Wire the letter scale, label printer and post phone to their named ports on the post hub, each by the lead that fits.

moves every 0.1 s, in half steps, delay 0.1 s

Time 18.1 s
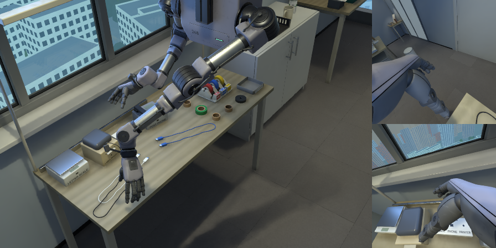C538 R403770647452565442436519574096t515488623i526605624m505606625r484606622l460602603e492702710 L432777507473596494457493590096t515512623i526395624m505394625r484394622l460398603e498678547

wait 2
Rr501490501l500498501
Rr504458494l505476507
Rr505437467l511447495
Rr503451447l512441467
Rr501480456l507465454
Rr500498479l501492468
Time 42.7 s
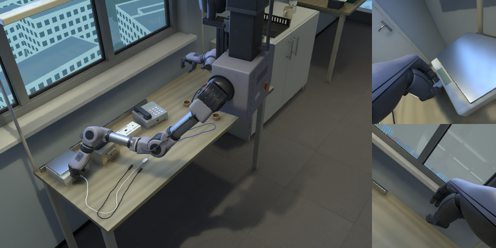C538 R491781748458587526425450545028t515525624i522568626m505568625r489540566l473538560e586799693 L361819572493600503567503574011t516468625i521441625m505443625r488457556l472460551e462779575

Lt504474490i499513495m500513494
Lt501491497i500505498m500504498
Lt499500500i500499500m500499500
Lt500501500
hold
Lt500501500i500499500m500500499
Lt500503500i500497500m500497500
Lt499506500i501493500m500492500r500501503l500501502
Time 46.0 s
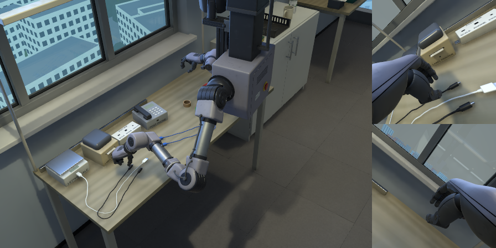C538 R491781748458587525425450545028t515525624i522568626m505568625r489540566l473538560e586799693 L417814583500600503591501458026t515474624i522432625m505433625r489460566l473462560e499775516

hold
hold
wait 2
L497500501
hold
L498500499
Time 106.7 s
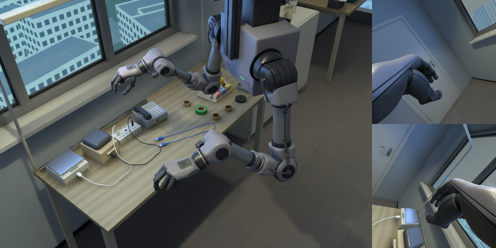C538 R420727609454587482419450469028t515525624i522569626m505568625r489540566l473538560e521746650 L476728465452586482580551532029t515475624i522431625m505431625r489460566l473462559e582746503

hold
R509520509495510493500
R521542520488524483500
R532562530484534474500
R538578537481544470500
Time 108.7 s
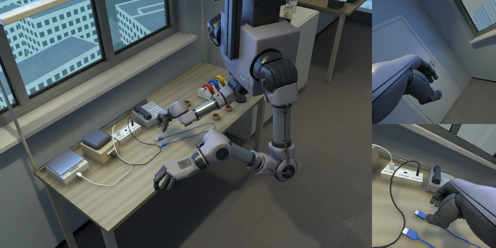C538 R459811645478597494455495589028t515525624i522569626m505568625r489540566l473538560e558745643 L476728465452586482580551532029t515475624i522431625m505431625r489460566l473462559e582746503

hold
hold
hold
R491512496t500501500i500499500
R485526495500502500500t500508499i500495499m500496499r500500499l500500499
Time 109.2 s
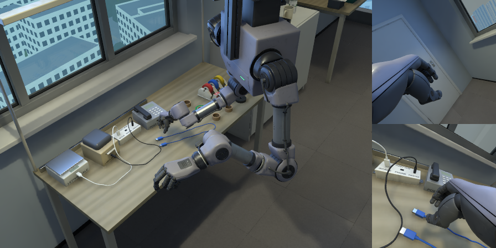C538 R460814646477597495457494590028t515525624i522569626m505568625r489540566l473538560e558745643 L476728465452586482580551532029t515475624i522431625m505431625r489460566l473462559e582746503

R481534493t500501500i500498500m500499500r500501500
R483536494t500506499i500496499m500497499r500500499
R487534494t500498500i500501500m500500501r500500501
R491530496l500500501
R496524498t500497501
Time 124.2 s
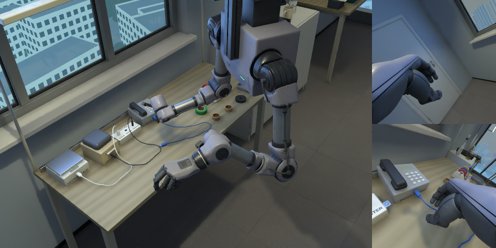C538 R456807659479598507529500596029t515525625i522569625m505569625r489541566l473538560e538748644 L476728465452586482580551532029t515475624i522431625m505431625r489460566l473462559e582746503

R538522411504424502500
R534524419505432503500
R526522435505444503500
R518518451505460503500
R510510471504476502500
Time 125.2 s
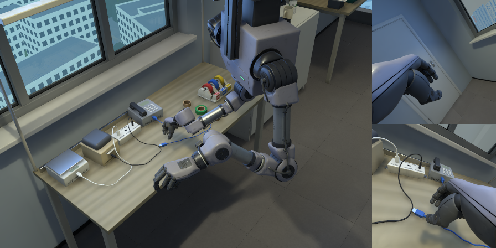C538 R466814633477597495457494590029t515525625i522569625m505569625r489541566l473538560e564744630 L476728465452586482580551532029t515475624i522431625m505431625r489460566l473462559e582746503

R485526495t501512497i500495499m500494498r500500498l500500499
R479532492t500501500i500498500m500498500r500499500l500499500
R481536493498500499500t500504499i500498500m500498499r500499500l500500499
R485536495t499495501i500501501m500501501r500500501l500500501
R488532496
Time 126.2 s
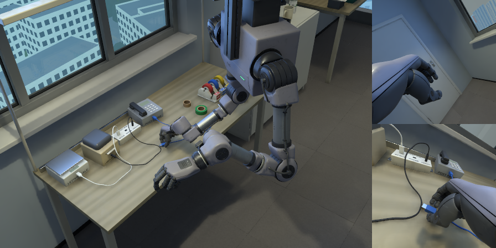C538 R461826632477597495457495590023t515528624i522567626m505566625r489540566l473537560e554747630 L476728465452586482580551532029t515475624i522431625m505431625r489460566l473462559e582746503

hold
R500502500
R500506500
R500510500
R501508498
R501506498t500503501i500496500m500498501
R501504498t500504501i499494500m500496501
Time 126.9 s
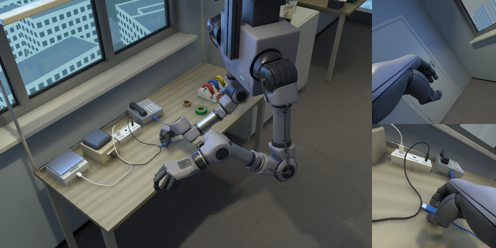C538 R461826632477597495457495590023t515528624i522567626m505565625r489540566l473537560e554747630 L476728465452586482580551532029t515475624i522431625m505431625r489460566l473462559e582746503

R501504498t500505500i499494500
Rt501507500i499494500m500495500
R503504499t500506500i499494500m500495500
Rt500500499i500498500m500495500
Rt500500499i500499499m500497500
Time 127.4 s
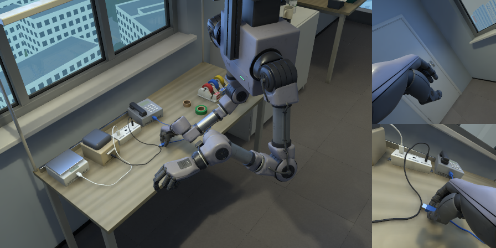C538 R461826632477597495457495590013t515533625i522560626m505561626r489540566l473537560e554747630 L476728465452586482580551532029t515475624i522431625m505431625r489460566l473462559e582746503

Rt502516495i499491496m500494497r500500499l500500499
Rt504530489i499485494m500489494r500500497l500500497
Rt505539482i498480492m500484492
Ri498479492r500500497l500500497
Ri498479491m500484492r500500497
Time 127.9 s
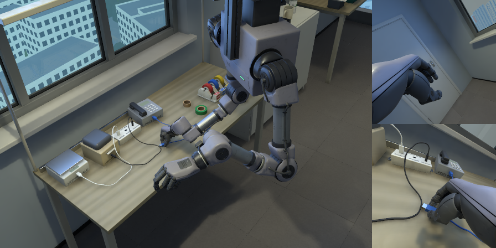C538 R461826632477597495457495590009t514535624i521559626m505559625r489540564l473537557e554747630 L476728465452586482580551532029t515475624i522431625m505431625r489460566l473462559e582746503

Rr500500497l500500498
Rr500500497l500500498
hold
R500494500r500501497l500501498
R498482499502498501500
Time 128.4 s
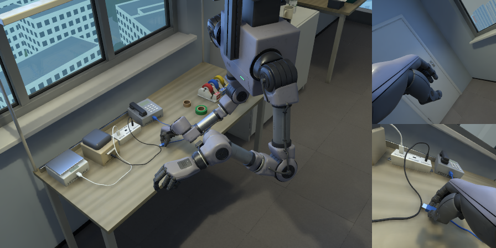C538 R461826632477597495457495590009t514535624i521558626m505559625r489540559l473537554e554747630 L476728465452586482580551532029t515475624i522431625m505431625r489460566l473462559e582746503

R490468502510490503500
R478456504522478504500t507537482r500501499l500501498
R464446509533464505500
R453440513545452509500
R445442515555444510500
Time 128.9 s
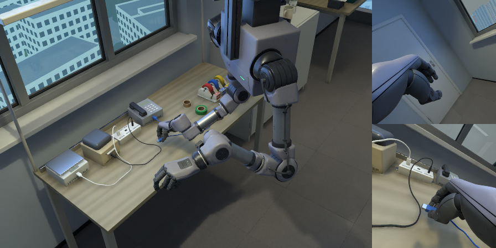C538 R457817633475597505444481581009t514535625i521558626m505559625r488542557l472539551e556747631 L476728465452586482580551532029t515475624i522431625m505431625r489460566l473462559e582746503

R443446516561442508500
R443450516563442504500
R442454518564444501500
R444462519564446501500
R442468518567446500500
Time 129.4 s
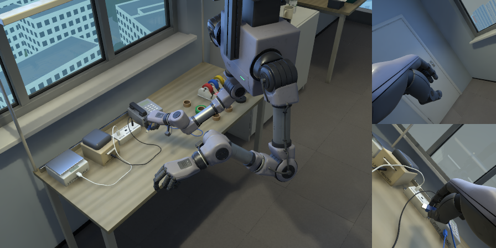C538 R441802639459582539417448522009t514535625i521558626m505559625r488542557l472539551e552747642 L476728465452586482580551532029t515475624i522431625m505431625r489460566l473462559e582746503

R444474519568450498500
R444480519571452497500
R448486519567456496500
R453492519565460495500
R455494518561464495500
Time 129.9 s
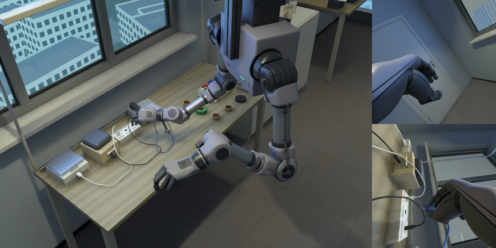C538 R426794644437551559422459452009t514535625i521558626m505559625r488542557l472539551e542745657 L476728465452586482580551532029t515475624i522431625m505431625r489460566l473462559e582746503

R459496515555470494500
R466498514545476496500
R474500512536482496500
R482500509524486496500
R489498504512494499500
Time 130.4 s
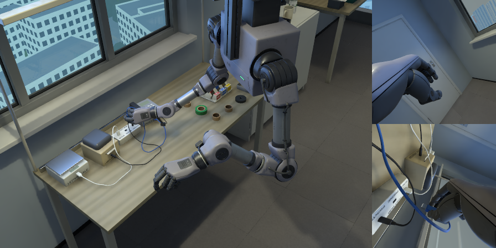C538 R415793648424526559437493422009t514535625i521558626m505559625r488542557l472539551e532742665 L476728465452586482580551532029t515475624i522431625m505431625r489460566l473462559e582746503

R497500501503498499500
hold
hold
R487504512t506538481i498478491m500483492r500501499l500501500
R472510524498500499500
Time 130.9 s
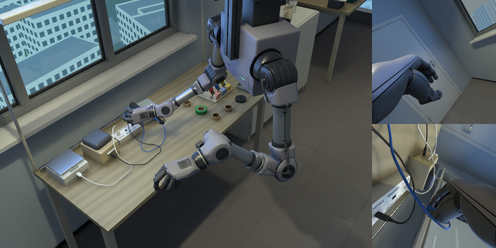C538 R414792649422523558440498420009t514535625i521558626m505559625r488542557l472539551e531742666 L476728465452586482580551532029t515475624i522431625m505431625r489460566l473462559e582746503

R462518530
R463530529498500499500t506539480i498477490m500482490
R472544520
R482554513
R496552503
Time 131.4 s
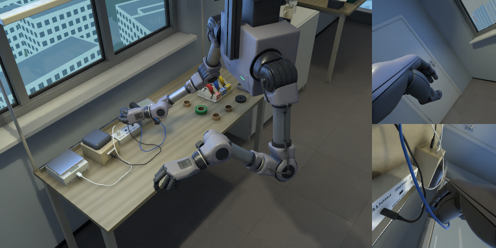C538 R406799655422524558440497420009t514535625i521558626m505559625r488543556l472540551e521741666 L476728465452586482580551532029t515475624i522431625m505431625r489460566l473462559e582746503

R508548493
R515538487
R519526485
R518514487
R513508491
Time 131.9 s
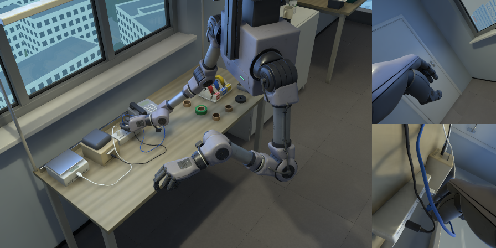C538 R407810653422524558440497420009t513535625i521558626m505559625r488543556l472540551e516742660 L476728465452586482580551532029t515475624i522431625m505431625r489460566l473462559e582746503

R507504495
hold
hold
hold
L500502500
R500498500e507508508 L500510500e500510500
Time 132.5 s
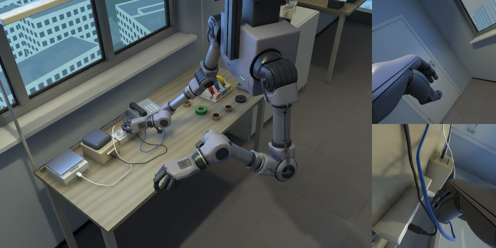C538 R409811652422524558440497420009t513535625i521558626m505559625r488543556l472540551e517743659 L476728465452586482580551532029t515475624i522431625m505431625r489460566l473462559e582746503

Re515518514 L500520500e500520500
Re520526519 L500528500e498530499
Re520530519 L500530500e498534499
Re520530519 L500532500e500534500
R500500500e516528517 L500530500e500532500
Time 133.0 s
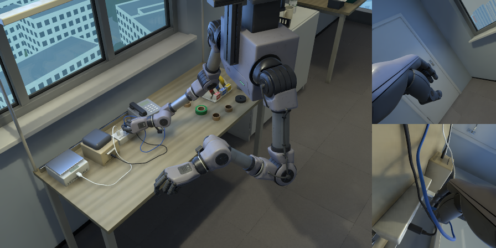C538 R409811652422524558440497420009t513535625i521558626m505559625r488543556l472540551e521748662 L476735465452586482580551532029t515475624i522431625m505431625r489460566l473462559e582751503

Re512522513 L500526500e500526500
L500518500e500518500
hold
hold
hold
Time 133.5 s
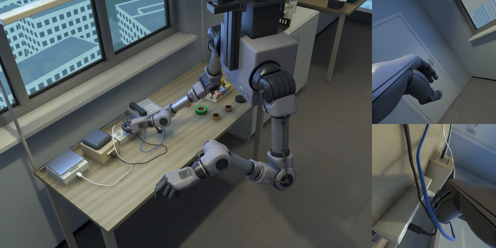C538 R409811652422524558440498420009t513535625i521558626m505559625r488543556l472540551e524753665 L476740465452586482580551532029t515475624i522431625m505431625r489460566l473462559e582757503

hold
R500502500497500501500
R500506500496498504500
R500508500493498505500
R500510500
R500512500
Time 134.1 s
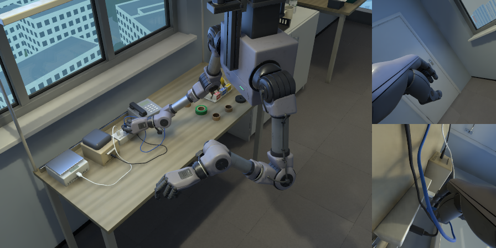C538 R409812652421524556441493420009t513535625i521558626m505559625r488543556l472540551e523753665 L476740465452586482580551532029t515475624i522431625m505431625r489460566l473462559e582757503

R500510500499500502500
R502510501
R502512501497500501500
R504514502497500501500
R505514503497500501500
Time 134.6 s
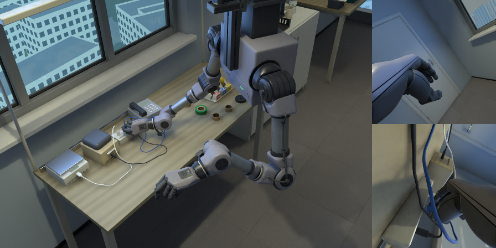C538 R409814652420524556441491420009t512535624i521557626m505559625r488543556l472540551e522753664 L476740465452586482580551532029t515475624i522431625m505431625r489460566l473462559e582757503

R505514503497500501500
R505516503497500501500
R507518504
R509520504498500499500
R511522505
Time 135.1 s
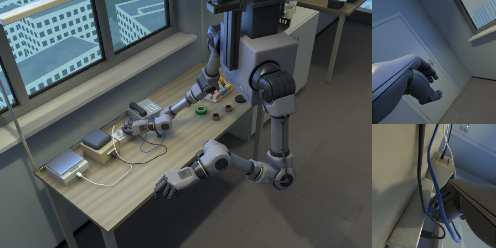C538 R409816652420522555442487420008t510535624i521557626m505560625r488543556l472540551e520753662 L476740465452586482580551532029t515475624i522431625m505431625r489460566l473462559e582757503

R511522505
R509516504
hold
hold
R504504502505500494500
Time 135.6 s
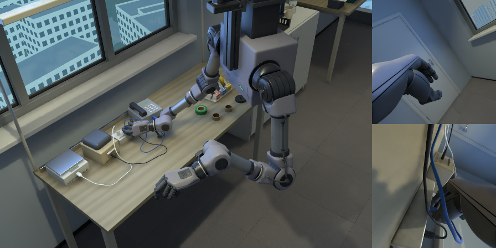C538 R409817652419522555442486420008t510536624i521557626m505560625r488543556l472540551e520753662 L476740465452586482580551532029t515475624i522431625m505431625r489460566l473462559e582757503

R498494499509500491500
R498492499506500492500
hold
hold
hold
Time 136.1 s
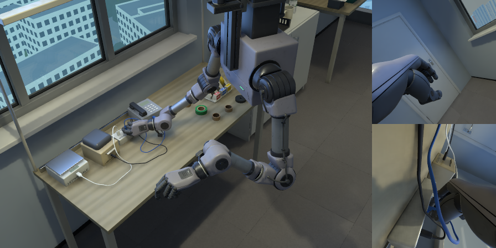C538 R409816652421524556441492420009t512535624i521558626m505560625r488543556l472540551e521753663 L476740465452586482580551532029t515475624i522431625m505431625r489460566l473462559e582757503

R500500500500500500500
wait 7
Rt507538481i498478490m500482491
R498498499t505526489i499487494m500489494r500499503l500499502
R498496499502500501500t503505497i500502498m500501498r500499505l500499504
Rt503491500i501511499m500509500r500498509l501498507
Rt502489500i501511499m500510500r500498507
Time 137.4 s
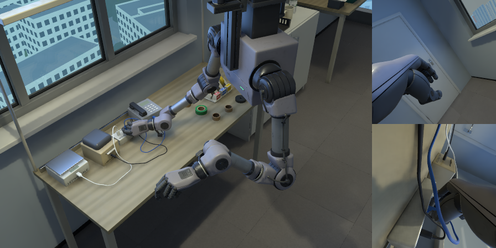C538 R409816652421524556441492420010t513534624i521559626m505561625r488542559l473539553e521753663 L476740465452586482580551532029t515475624i522431625m505431625r489460566l473462559e582757503

Rt501489500i501509500l500499504
Rt500495500i500503500m500502500
Rt500499500r500500501
hold
hold
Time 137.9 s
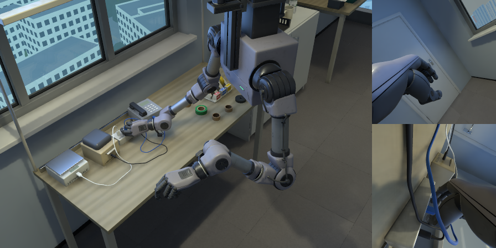C538 R409816652421524556441492420031t515524624i523570625m505569625r489540566l473538560e521753663 L476740465452586482580551532029t515475624i522431625m505431625r489460566l473462559e582757503

hold
R503498499
R506498496
R515494487
R526488479
R538478470
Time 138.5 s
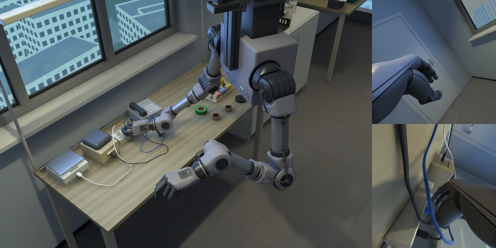C538 R411815650421524556441493420031t515524624i523570625m505569625r489540566l473538560e523753663 L476740465452586482580551532029t515475624i522431625m505431625r489460566l473462559e582757503

R542466465497502501500t500497500i500503500m500503500
R544454466487506503500t500495500i500505500m500505500
R539450470478510504500
R538450474465516507500
R535452479455524509500
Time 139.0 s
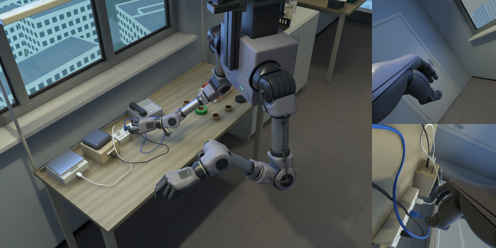C538 R422804642423529557437482424040t515520624i523574625m505574625r489540566l473538560e537754663 L476740465452586482580551532029t515475624i522431625m505431625r489460566l473462559e582757503

R536454482449528508500
R535456484445530506500
R534454486445530502500
R531456487447528498500
R531456487445528497500
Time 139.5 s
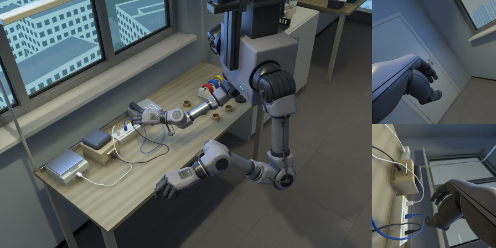C538 R432793637437554555423451460040t515519624i523575625m505574625r489540566l473538560e550756655 L476740465452586482580551532029t515475624i522431625m505431625r489460566l473462559e582757503

R531458487447526494500
R528460489453522492500
R524466492459518493500
R519474494467514495500
R513482496476510495500
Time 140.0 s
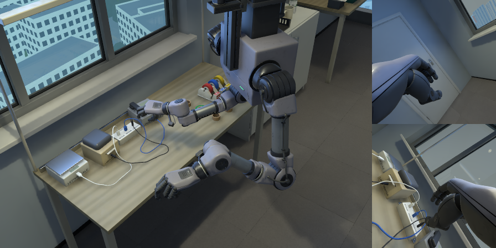C538 R440784634450579537415447500040t515519624i523575625m505574625r489540566l473538560e560756644 L476740465452586482580551532029t515475624i522431625m505431625r489460566l473462559e582757503

R508490497
R503496499496502498500
hold
hold
hold
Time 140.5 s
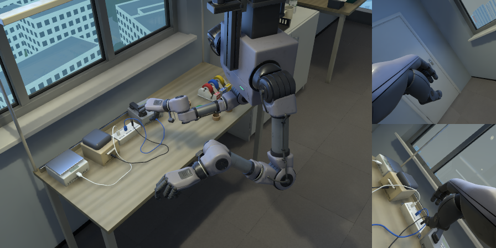C538 R441782633453583531414449507040t515519624i523575625m505574625r489540566l473538560e562756641 L476740465452586482580551532029t515475624i522431625m505431625r489460566l473462559e582757503

hold
hold
hold
hold
hold
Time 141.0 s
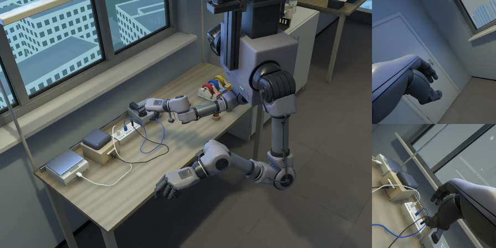C538 R441782633453583532414449507040t515519624i523575625m505574625r489540566l473538560e562756641 L476740465452586482580551532029t515475624i522431625m505431625r489460566l473462559e582757503

hold
hold
hold
hold
hold
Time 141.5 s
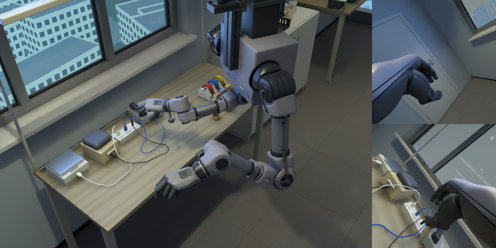C538 R441782633453583532414449507040t515519624i523575625m505574625r489540566l473538560e562756641 L476740465452586482580551532029t515475624i522431625m505431625r489460566l473462559e582757503

done
